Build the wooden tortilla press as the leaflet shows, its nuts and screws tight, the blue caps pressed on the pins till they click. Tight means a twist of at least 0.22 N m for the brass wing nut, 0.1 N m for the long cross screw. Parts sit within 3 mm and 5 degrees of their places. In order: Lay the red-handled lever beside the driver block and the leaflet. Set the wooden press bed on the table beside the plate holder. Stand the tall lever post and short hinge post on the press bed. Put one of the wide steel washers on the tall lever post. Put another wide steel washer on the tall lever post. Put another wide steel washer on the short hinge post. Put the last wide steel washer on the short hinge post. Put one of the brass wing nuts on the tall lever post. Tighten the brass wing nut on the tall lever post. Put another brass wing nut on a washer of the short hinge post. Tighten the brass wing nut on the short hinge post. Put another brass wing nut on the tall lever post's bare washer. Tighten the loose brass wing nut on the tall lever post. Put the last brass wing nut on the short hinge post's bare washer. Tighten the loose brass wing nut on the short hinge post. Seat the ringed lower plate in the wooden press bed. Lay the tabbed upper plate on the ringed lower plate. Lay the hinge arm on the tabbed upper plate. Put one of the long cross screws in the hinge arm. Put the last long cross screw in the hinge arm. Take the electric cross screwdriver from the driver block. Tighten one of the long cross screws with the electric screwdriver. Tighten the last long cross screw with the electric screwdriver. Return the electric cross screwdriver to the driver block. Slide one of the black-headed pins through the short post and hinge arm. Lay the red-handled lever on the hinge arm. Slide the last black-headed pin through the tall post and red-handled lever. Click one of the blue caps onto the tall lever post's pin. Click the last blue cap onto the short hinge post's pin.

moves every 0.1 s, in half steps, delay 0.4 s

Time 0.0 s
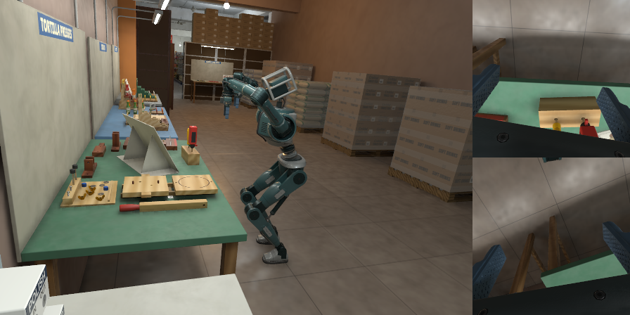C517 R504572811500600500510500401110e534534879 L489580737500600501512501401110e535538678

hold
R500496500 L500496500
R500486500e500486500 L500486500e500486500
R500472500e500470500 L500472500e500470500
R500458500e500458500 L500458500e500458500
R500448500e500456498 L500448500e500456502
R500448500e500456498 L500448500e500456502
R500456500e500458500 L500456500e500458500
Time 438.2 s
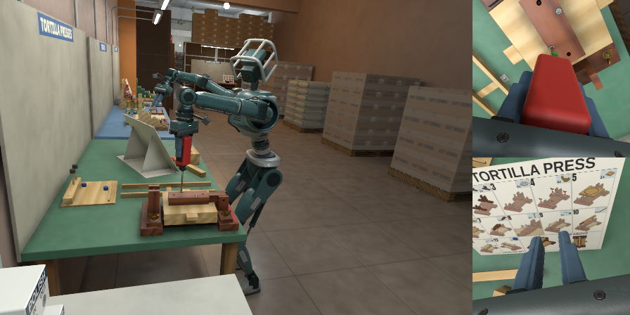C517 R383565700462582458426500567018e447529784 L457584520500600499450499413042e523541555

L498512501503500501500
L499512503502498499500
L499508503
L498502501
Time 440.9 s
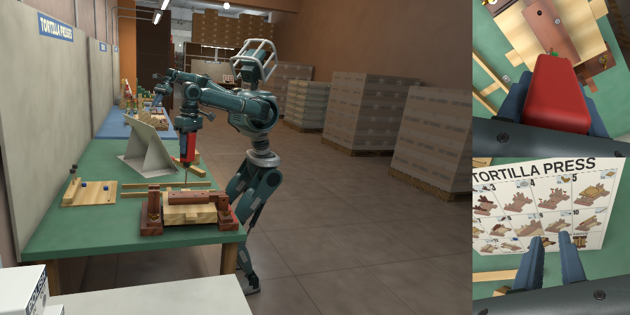C517 R383566700462583458426500567018e447529784 L463579518499600501452500412042e526541555

L508496497
hold
hold
L500506500500502500500
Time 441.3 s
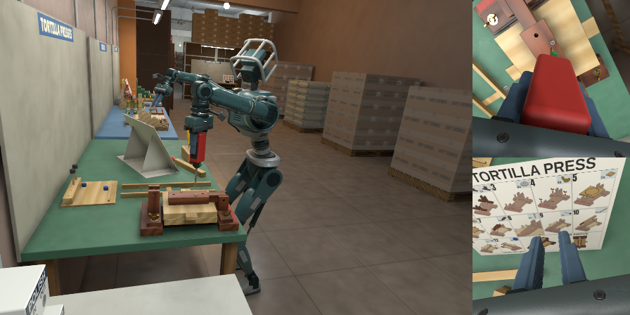C517 R383565700462582458426500567018e447529784 L471578513499600501450500413042e532542554

L500514500
L502518499
L499516498
hold
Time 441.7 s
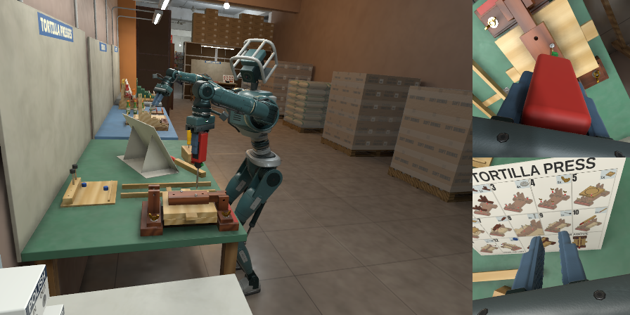C517 R383565700462583458426500567018e447529784 L472578513499600501450500413042e532542554

L500502500
hold
hold
hold
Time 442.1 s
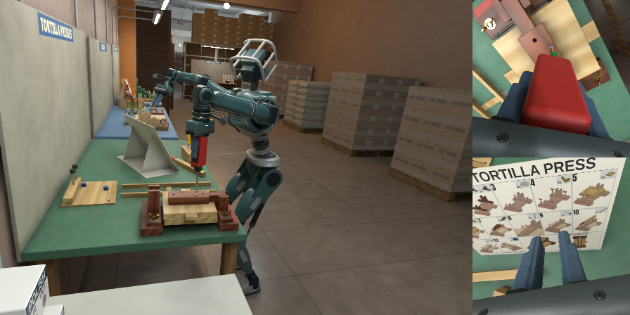C517 R383565700462582458426500567018e447529784 L472581512499600501450500414042e533543554

L500506500
L500514500
L500516500
L500516500499500498500
L501514497
L501512497
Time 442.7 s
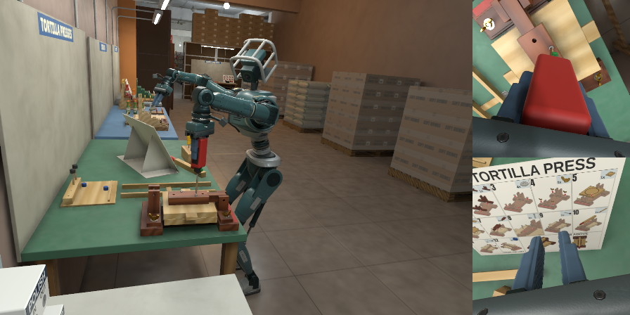C517 R383565700462582458426500567018e447529784 L472583512499600501450500414042e533543554

hold
hold
hold
hold
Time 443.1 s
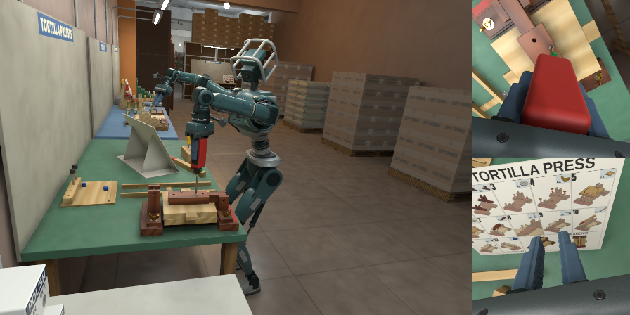C517 R383566700462582458426500567018e447529784 L472583513499600500450500414042e533544554

hold
hold
hold
hold
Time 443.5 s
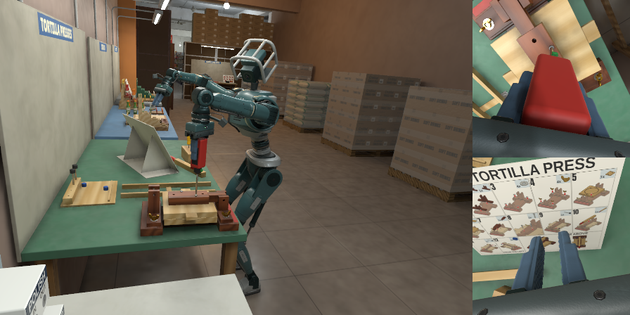C517 R383566700462582458426500567018e447529784 L472583513499600500450500414042e533544554

hold
L501512497
hold
hold
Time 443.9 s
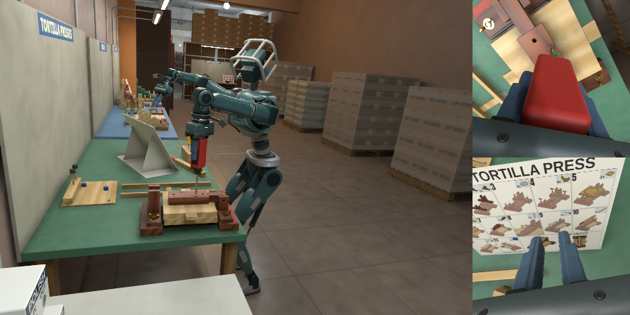C517 R383565700462582458426500567018e447529784 L472583513499600500450500414042e533544554

hold
hold
hold
hold
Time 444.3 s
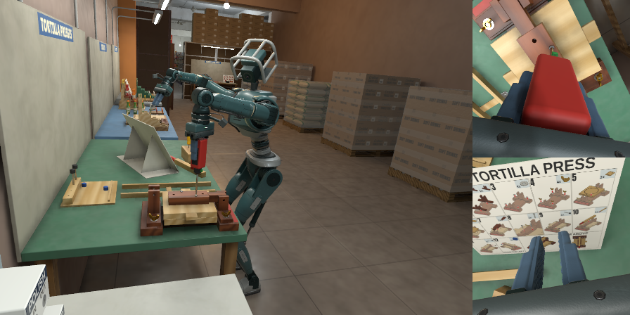C517 R383565700462582458426500567018e447529784 L472583512499600500450500414042e533544554

hold
L502512499
hold
hold
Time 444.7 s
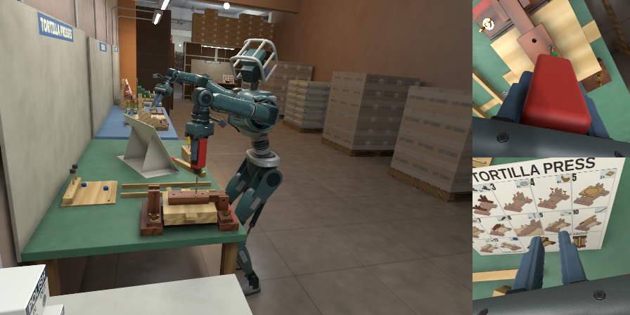C517 R383565700462582458426500567018e447529784 L472583513499600500450500414042e533544554

hold
hold
hold
hold
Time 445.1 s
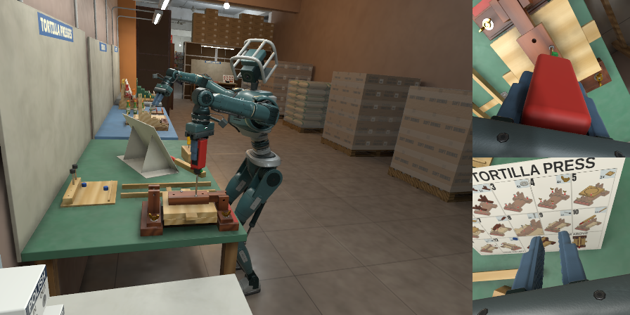C517 R383565700462582458426500567018e447529784 L472583513499600500450499414042e533544554

hold
L501512497
hold
hold
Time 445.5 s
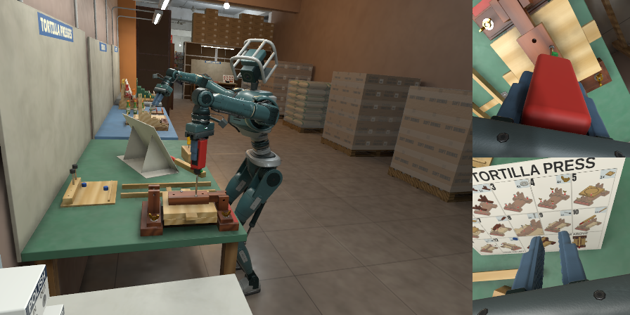C517 R383565700462582458426500567018e447529784 L472584513499600500450500414042e533544554

hold
hold
hold
hold
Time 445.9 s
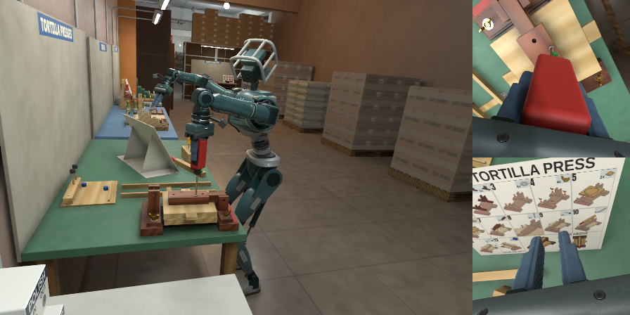C517 R383565700462582458426500567018e447529784 L472584513499600500450500414042e533544554

hold
hold
L502512499
hold
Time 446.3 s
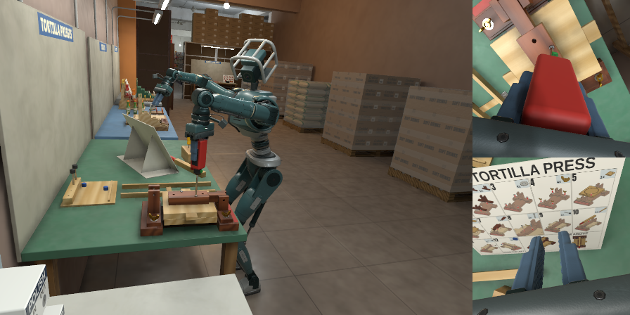C517 R383565700462582458426500567018e447529784 L472584513499600500450500414042e533544554

hold
hold
hold
hold
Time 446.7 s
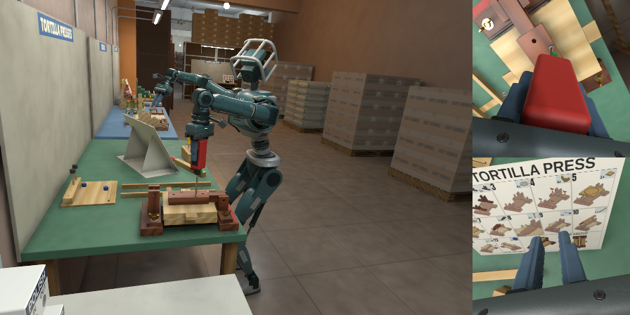C517 R383565700462582458426500567018e447529784 L472584513499600500450500414042e533544554

hold
hold
hold
hold
